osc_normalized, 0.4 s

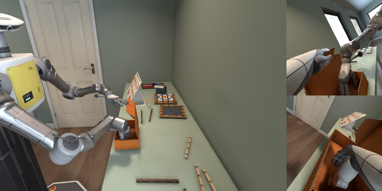R 578 96 798, 1 0 -100, 18 98 0, 48, tips 13 19 134, 25 83 135, 6 83 135, -11 84 131. L 534 184 981, 22 -51 -83, -60 60 -53, 41, tips 31 -105 101, 29 -155 105, 7 -170 104, -16 -165 94. Base. Camera 651 -824 1524, 7 92 -39, 100 -9 -2

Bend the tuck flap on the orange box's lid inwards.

[0.004, 0.000, -0.003, 0.000, 0.000, 0.000, 0.16, 0.001, -0.009, -0.002, -0.003, -0.008, 0.003, 0.000, 0.000, 0.000, 0.000, 0.000, 0.000, 0.046, 0.000, -0.219, 0.000, 0.000, 0.000, 0.29, 0.000, 0.000, 0.000, 0.000, 0.000, 0.000, -0.007, 0.014, 0.016, -0.012, 0.053, 0.048, 0.000, 0.000, 0.000]
